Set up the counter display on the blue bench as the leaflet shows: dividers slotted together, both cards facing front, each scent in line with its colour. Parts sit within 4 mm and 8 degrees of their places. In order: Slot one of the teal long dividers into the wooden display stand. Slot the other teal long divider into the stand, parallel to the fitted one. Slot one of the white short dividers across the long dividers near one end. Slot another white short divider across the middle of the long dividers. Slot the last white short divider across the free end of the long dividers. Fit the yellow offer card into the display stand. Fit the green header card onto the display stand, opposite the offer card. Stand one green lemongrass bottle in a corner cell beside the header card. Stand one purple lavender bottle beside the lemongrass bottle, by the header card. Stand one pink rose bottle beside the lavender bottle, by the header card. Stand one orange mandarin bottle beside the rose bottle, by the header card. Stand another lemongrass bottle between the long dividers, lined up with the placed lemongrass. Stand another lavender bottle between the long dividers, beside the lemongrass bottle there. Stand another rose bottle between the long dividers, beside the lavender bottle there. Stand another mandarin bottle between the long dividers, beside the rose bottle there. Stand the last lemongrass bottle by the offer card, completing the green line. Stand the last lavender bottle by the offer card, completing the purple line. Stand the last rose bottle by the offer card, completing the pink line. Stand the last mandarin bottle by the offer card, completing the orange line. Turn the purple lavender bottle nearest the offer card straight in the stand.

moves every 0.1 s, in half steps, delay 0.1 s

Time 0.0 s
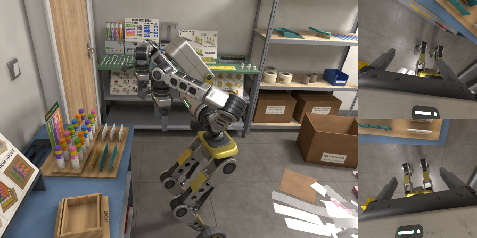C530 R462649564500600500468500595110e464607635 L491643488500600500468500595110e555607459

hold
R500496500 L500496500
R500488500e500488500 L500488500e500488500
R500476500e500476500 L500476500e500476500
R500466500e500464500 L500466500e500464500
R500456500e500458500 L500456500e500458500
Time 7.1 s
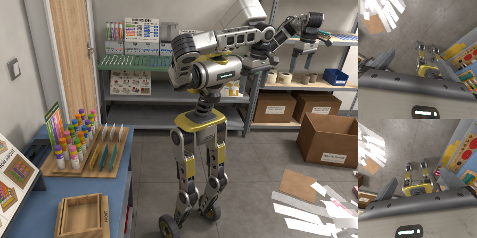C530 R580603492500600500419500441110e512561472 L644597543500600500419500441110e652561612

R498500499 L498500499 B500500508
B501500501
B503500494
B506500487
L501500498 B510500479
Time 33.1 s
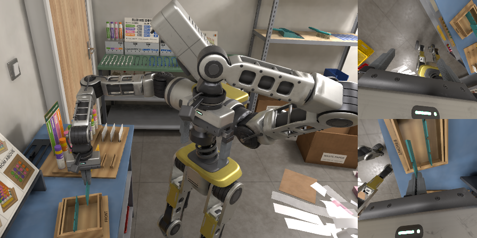C530 R426685434501600501403501476002e418617501 L521597378500600500432500574110e591561377

R509526430498498500500
R505528460
R502522486
R500516498
R500512500
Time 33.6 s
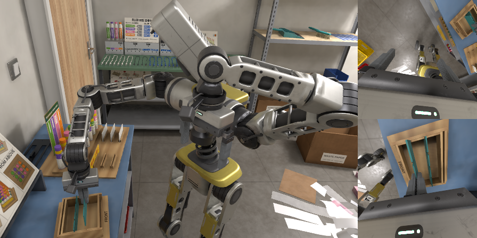C530 R428691421501600500403501475002e420621491 L521597378500600500432500574110e591561377

R500510500
R500508500
R500506502
R500504500
R498504500
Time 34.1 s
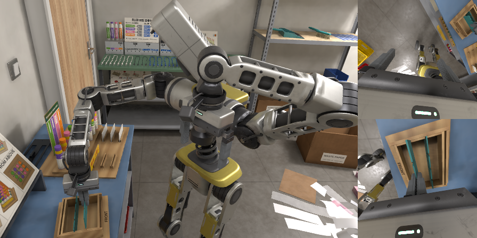C530 R428693421501600500403501474002e421622491 L521597378500600500432500574110e591561377

hold
hold
hold
R502500502
R502504502
R500506502
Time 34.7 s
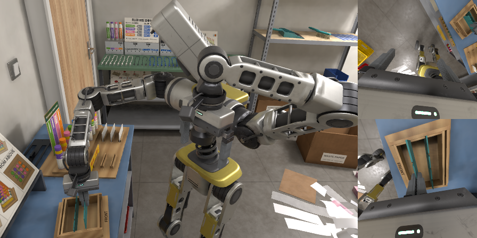C530 R428694422501600500403501474002e421622491 L521597378500600500432500574110e591561377

R498506500
hold
R498502500
R500504500
hold
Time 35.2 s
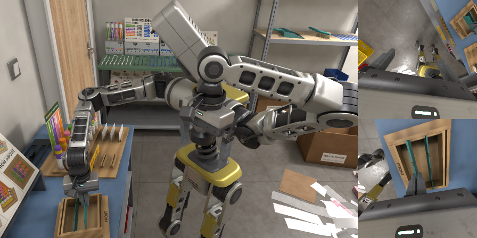C530 R428695422501600500403501474002e421623491 L521597378500600500432500574110e591561377

R502504500
hold
hold
hold
R500504500
R500512500
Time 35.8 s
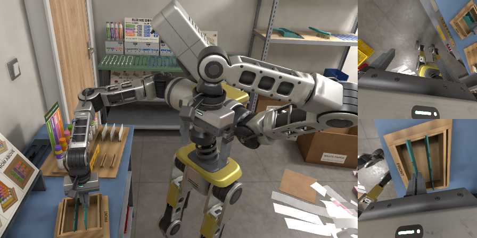C530 R428696422501600500403501474002e421623491 L521597378500600500432500574110e591561377

R500524500
R500532500
R500532500
R500528500
R500520500
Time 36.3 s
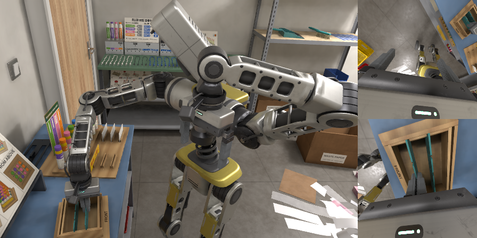C530 R428703422501600500403501474002e422627490 L521597378500600500432500574110e591561377

R500514500500500502514e502502492
Re500496496
R500500500500500500500
hold
hold
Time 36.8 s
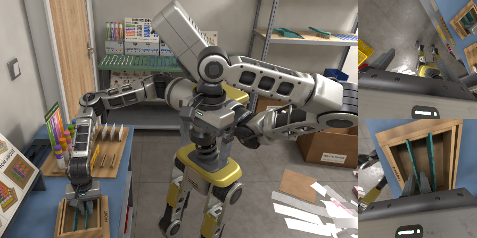C530 R428705422500600500403500474016e422627490 L521597378500600500432500574110e591561377

hold
hold
hold
hold
hold
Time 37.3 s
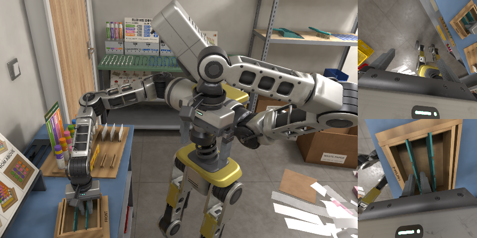C530 R428705422500600500403500474016e422627490 L521597378500600500432500574110e591561377

hold
hold
R500488500
R500472500500500500507
R498450506
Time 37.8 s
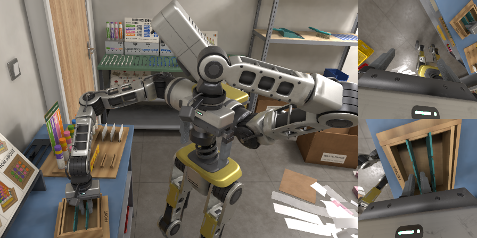C530 R428702422500600500403500474023e422625490 L521597378500600500432500574110e591561377

R498438518
R495440544
R493448570500502500500
R490454590
R488456596502504500500e492466600
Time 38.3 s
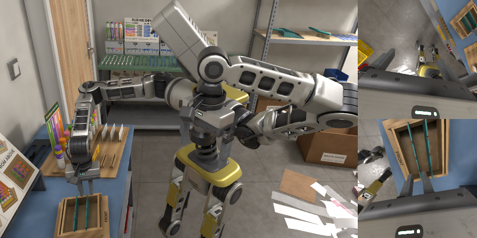C530 R427687436500600500403500475023e418618506 L521597378500600500432500574110e591561377

R488456598502504498500
R490458598502504498500
R488456598500504500500
R488456600500506500500
R490458600
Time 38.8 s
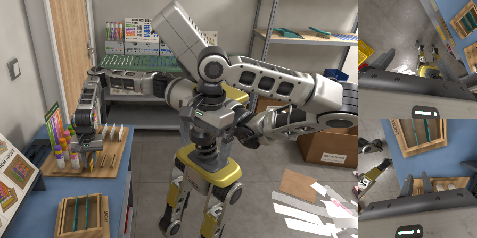C530 R424675462500600500402500480023e422612534 L521597378500600500432500574110e591561377

R490460598502504500500
R490462600502504500500
R490464602502506500500
R494470604
R496476604500504500500
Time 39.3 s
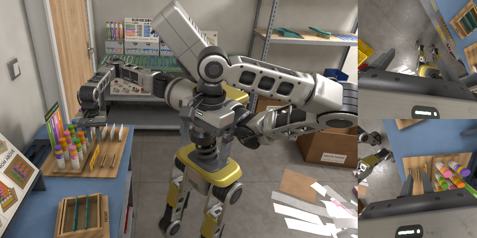C530 R421666489500600500401500483023e437610559 L521597378500600500432500574110e591561377

R498482606500506500500
R500490608502506500500e591510568
R502500608502506498500e595514562
R504508606500506498500e597512552
R508518606502506500500e599506544
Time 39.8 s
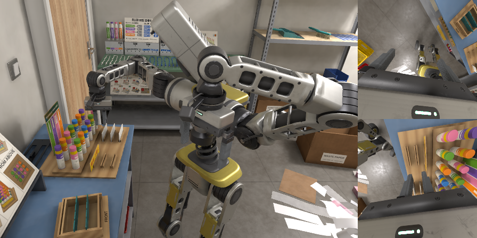C530 R422664517500600499401500489023e462613577 L521597378500600500432500574110e591561377

R514530604502506500500e595504532
R518542596500506500500e595500526
R520552592500506500500e588502518
R520558590502506502500e578504510
R522560586502506502500
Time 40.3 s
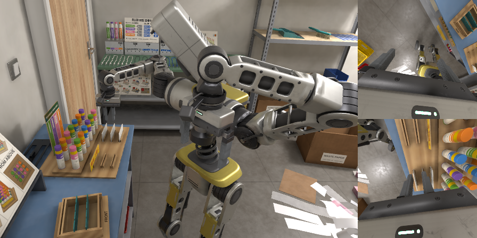C530 R427676543500600500400500494023e486613584 L521597378500600500432500574110e591561377

R522562584502506500500
R522564580500504500500
R517568568e526492499
R513566552500502500500e502474502
R509552530e482470500
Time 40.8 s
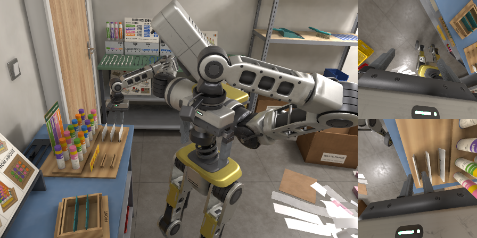C530 R432693562500600500400500497023e495611584 L521597378500600500432500574110e591561377

R504536514502502500500
R500518504
hold
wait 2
R500506500
R500516500498500500500
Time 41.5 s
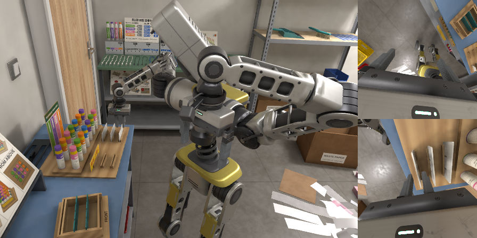C530 R432698564500600501400500498023e493609584 L521597378500600500432500574110e591561377

R500526500
R500532500
R500530500
R500522500
hold
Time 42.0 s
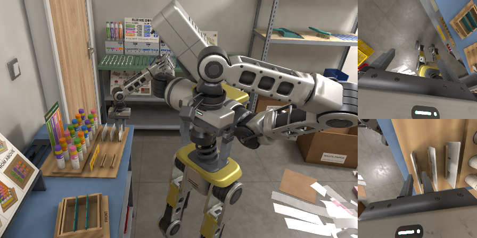C530 R432705564500600500400500498023e490612584 L521597378500600500432500574110e591561377

hold
hold
R500500500500500500477
hold
hold
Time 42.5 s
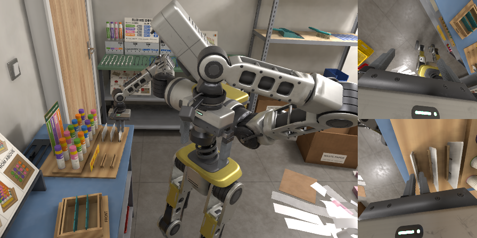C530 R432706564500600500400500498002e490612584 L521597378500600500432500574110e591561377

hold
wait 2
R500486500
R500472500e512496500
R502456500
R502446498
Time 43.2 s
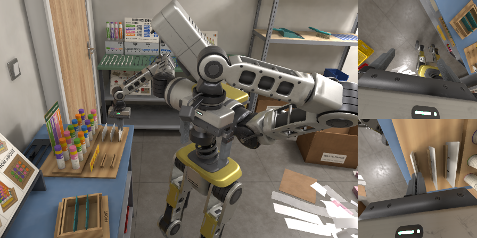C530 R432700564500600500400500498002e492610584 L521597378500600500432500574110e591560377

R506444494
R506448484
R497458454500498500500e498494500
R484470424500494500500e468504501
R474480405500486500500e438506499
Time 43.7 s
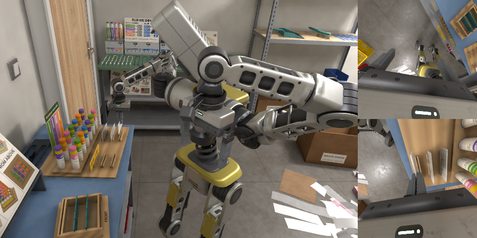C530 R432688555499600500400499496002e492607584 L521597378500600500432500574110e591561377

R472488399500476500500e422506496
R474492405500468500500e418510490
R480494414500464500500e424512486
R484494418500462500500e428510483
R484496418500462500500e424508478
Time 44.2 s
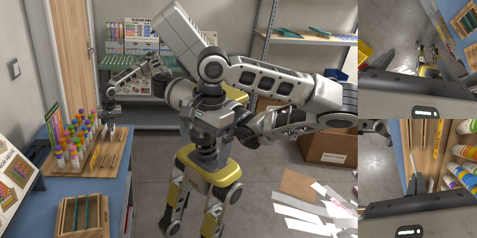C530 R426685530500600501405500468002e472609581 L521597378500600500432500574110e591561377

R486496416500462500500e421508472
R488494412498460500500
R490494410498460500500
R492496410500462500500
R494496408500462500500
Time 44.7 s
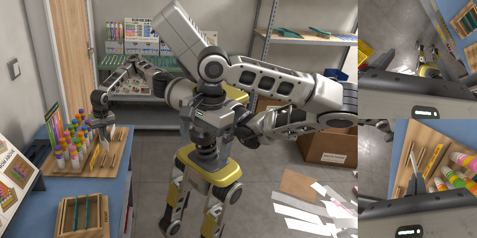C530 R423684507500600500423500437002e450611571 L521597378500600500432500574110e591561377

R496494404500462500500
R498494402500462500500
R500496400500462500500
R500496398498462500500
R502496396498460500500
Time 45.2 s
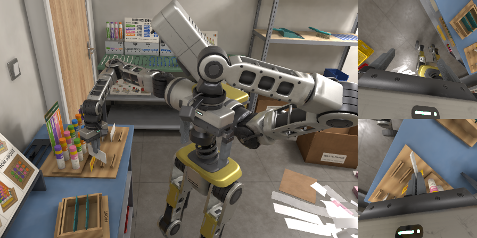C530 R422683481500600500450500414002e430612550 L521597378500600500432500574110e591561377

R504496396500462500500e448500403
R506494398500462500500e456494397
R506494400500462500500
R506496404500462500500
R506496406498462500500
